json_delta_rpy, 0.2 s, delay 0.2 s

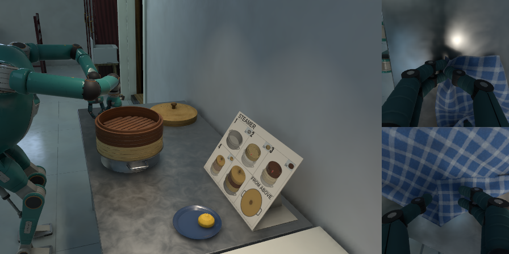R 524 -37 38, 0 0 -100, 69 -72 0, 43, tips 0 -31 145, 12 30 147, -12 29 147. L 439 95 17, 0 0 -100, 99 10 0, 0, tips 0 7 144, 12 -5 146, -12 -3 146. Base. Camera 304 -1670 764, 35 84 -42, 93 -36 6

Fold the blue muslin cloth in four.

{"right": {"position": {"x": 0.3, "y": -0.4, "z": -5.6}}}
